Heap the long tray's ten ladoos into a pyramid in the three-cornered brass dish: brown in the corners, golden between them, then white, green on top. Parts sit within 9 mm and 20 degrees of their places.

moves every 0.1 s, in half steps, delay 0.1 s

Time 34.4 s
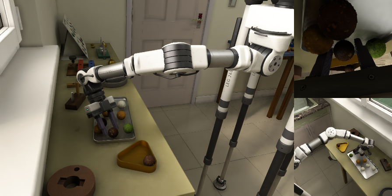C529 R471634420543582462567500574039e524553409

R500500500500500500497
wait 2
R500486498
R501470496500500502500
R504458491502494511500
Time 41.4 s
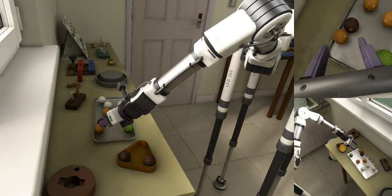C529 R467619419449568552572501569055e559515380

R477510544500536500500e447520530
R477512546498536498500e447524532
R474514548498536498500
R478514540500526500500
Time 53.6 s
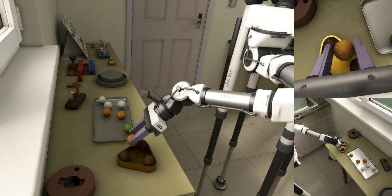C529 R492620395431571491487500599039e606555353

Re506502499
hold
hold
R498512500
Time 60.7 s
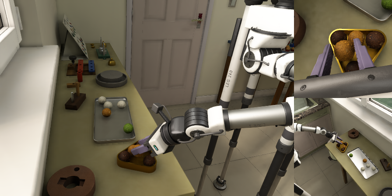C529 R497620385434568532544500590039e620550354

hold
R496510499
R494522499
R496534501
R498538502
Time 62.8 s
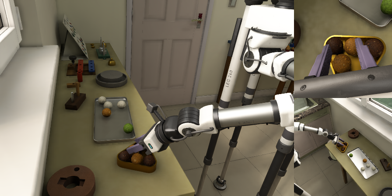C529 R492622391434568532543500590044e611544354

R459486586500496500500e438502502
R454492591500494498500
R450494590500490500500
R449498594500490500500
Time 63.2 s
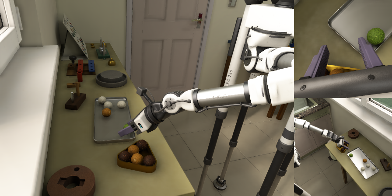C529 R482618411433569529540500592055e594546355

R449502594500492502500e420582511
R449504594500492500500e411564519
R451508594500492500500
R450510596500494500500e405552538
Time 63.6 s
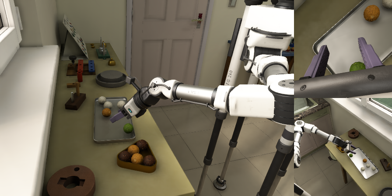C529 R472619431432569525534500594055e576561358

R456516589500494500500e412544542
R460516580e422534544
R469514563500496502500e442528535
R477510542
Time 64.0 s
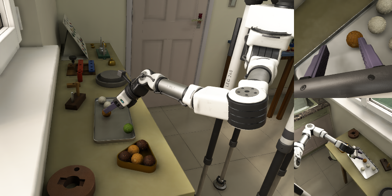C529 R464622447431569523531500595055e562567365

R488508522
hold
hold
hold
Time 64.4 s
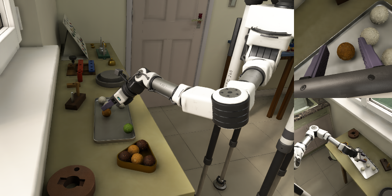C529 R460623453430568522530501595055e556570369

hold
R498506502500500500497
R493514503500500500496
R493522503
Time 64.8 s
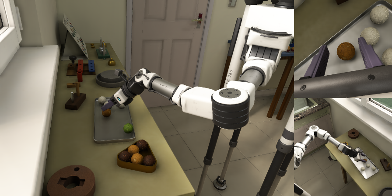C529 R460624454430568522530501595055e556570369

R496524501
R498520500500500500497
R500514500
R500508500500500500497
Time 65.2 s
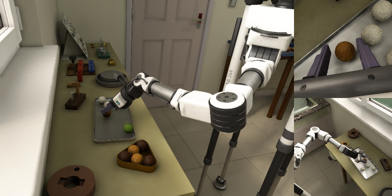C529 R459628454430568522530500595048e556574370

R500504500
R500502500500500500497
hold
R500500500500500500497
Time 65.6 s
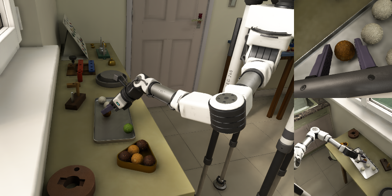C529 R459629454430568522530500595042e556575371

hold
R500500500500500500497
hold
R500496500
R502484498
R506470491
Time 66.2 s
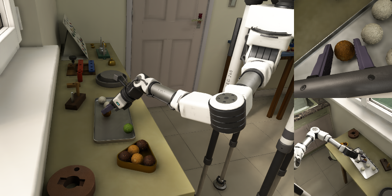C529 R459629454430568522530500595039e556574371

R520452473e525460476
R534442452500498498500e543446466
R548446434e568444454
R556458421500496498500e585456454
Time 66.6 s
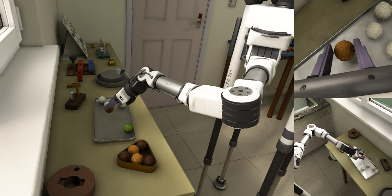C529 R464619447430569521529500596039e561567366

R560470414500496500500e596460456
R562478412500494500500
R564488411500494498500
R563492410500494498500e607466476
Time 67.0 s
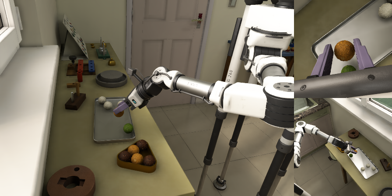C529 R479613426430569518525500597039e586558355

R563498410498496498500
R564504413498496498500
R564512413500494498500
R562516412500494498500e597470505
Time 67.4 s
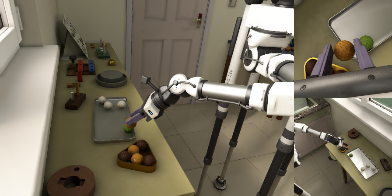C529 R491613410430570516522500597039e603552353

R556520421e582468510
R548524432498498498500e563474510
R534526452e541488508
R520520469500498500500e526496505
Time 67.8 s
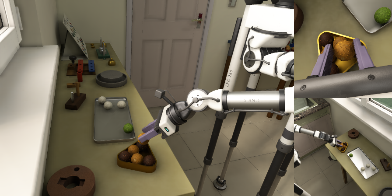C529 R502618394431571514520500598039e623546355

R509512487
hold
hold
R498512502
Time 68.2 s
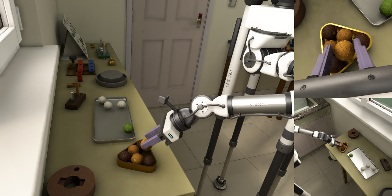C529 R503619392430571514519500598039e624547355

R497522504
R497532504
R498534502
R500528502
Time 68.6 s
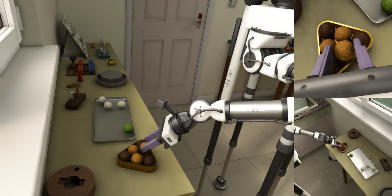C529 R503625392430571514519500598039e624553354

R500520500500500500505
hold
hold
hold
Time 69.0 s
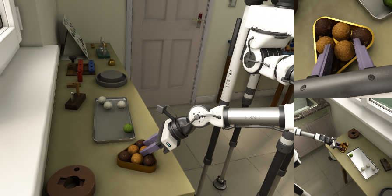C529 R503628392430571514519500598039e624556354

R500500500
hold
hold
hold
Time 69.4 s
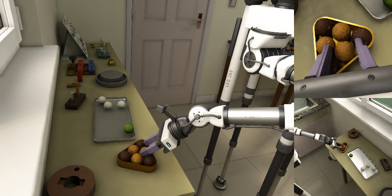C529 R503628392430571514519500598044e624556354

hold
R499488504
R495474513
R487462536500502500500e478484498
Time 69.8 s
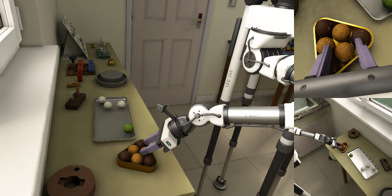C529 R502626393430571514519500598044e624556354

R480462559500502500512e464500495
R472468580500504500500e446522493
R468478591500504502500e432536493
R465486597502504502500
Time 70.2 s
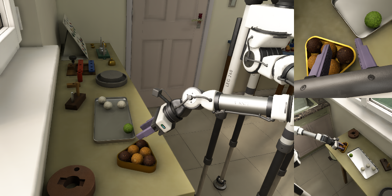C529 R498619406431571515521500598044e617556353

R464492599502504502500
R465496597500504502500e407538504
R467500597500506502500
R466502599502506502500
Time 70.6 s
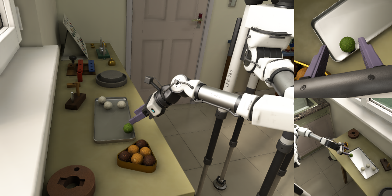C529 R491618427430569517524500597056e599565353

R467504597502506502500
R465506597500506502500e400532533
R465510597500506502500e400530541
R467512597502504502500e402530550
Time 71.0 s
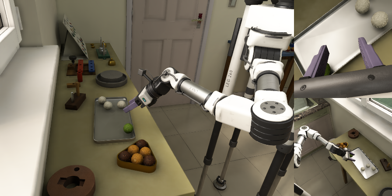C529 R483618447430568521528500596056e578572359

R467514593502504502500e412532552
R471514586e422530552
R475514573500502502500e435522548
R481512553500502502500
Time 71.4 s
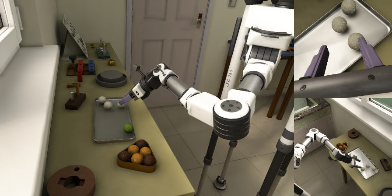C529 R477621466430568523531500595056e559579369

R487508534
R495504517
hold
hold
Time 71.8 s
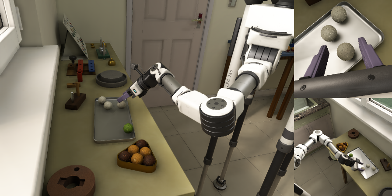C529 R475623472430567523531500595056e552581375

hold
R498510500500500500497
R494520501500500500496
R494528501
R498532502
R500526500500500500497
